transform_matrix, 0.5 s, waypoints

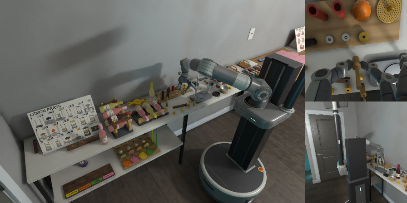R 221 -562 876, -3 0 -100, -98 17 3, 15, tips 0 -20 175, 30 111 168, 0 18 177, -30 111 167. Base. Camera 1191 566 1906, -39 -68 -62, -86 50 -1
matrix: -0.172 -0.985 -0.033 0.221 -0.985 0.172 -0.002 -0.562 0.008 0.032 -0.999 0.876; gripper: 0.015; thumb: 0.000 -0.020 0.175; index: 0.030 0.111 0.168; middle: 0.000 0.018 0.177; ring: -0.030 0.111 0.167
base: 0.000 0.000 0.000

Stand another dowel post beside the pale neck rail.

matrix: -0.172 -0.985 -0.035 0.221 -0.985 0.172 0.000 -0.562 0.006 0.034 -0.999 0.977; gripper: 0.000; thumb: 0.000 0.005 0.164; index: 0.030 0.099 0.174; middle: 0.000 -0.018 0.158; ring: -0.030 0.097 0.175
